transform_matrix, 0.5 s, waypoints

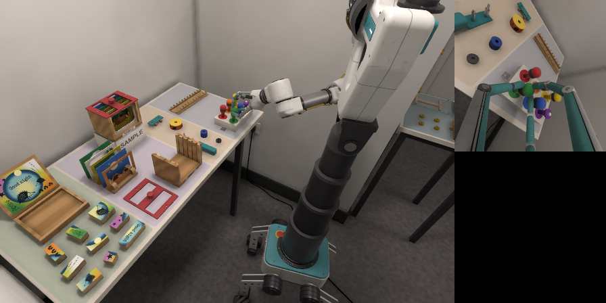R 414 -315 905, 65 -38 -66, -15 -91 38, 23, tips 0 -21 199, 10 6 199, -18 11 199. Base. Camera 216 709 1595, 16 -72 -68, -97 -25 4
matrix: 0.745 -0.153 0.649 0.414 0.144 -0.913 -0.381 -0.315 0.651 0.377 -0.658 0.905; gripper: 0.023; thumb: 0.000 -0.021 0.199; index: 0.010 0.006 0.199; middle: -0.018 0.011 0.199
base: 0.000 0.000 0.000

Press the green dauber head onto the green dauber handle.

matrix: 0.744 -0.154 0.650 0.414 0.143 -0.914 -0.380 -0.315 0.652 0.376 -0.658 0.905; gripper: 0.008; thumb: -0.001 -0.002 0.193; index: -0.014 -0.007 0.187; middle: 0.006 -0.007 0.188
